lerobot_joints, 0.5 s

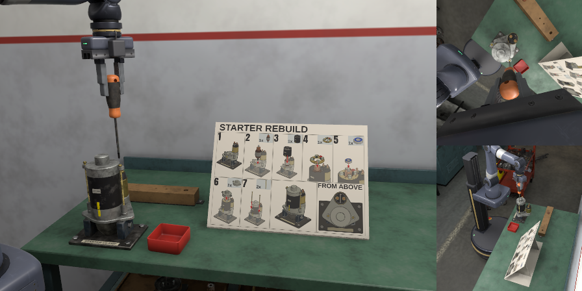R joints 14 11 77 0 93 95, 421 -93 387, -1 0 -100, 94 -33 -1, 31. Torso joints 509. Camera -300 -674 495, 88 38 -27, 39 -92 -2
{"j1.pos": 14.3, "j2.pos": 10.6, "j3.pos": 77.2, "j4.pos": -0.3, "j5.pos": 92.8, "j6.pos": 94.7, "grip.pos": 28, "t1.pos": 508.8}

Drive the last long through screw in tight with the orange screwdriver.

{"j1.pos": 11.8, "j2.pos": 9.2, "j3.pos": 75.9, "j4.pos": -0.5, "j5.pos": 95.3, "j6.pos": 36.9, "grip.pos": 21, "t1.pos": 509.0}
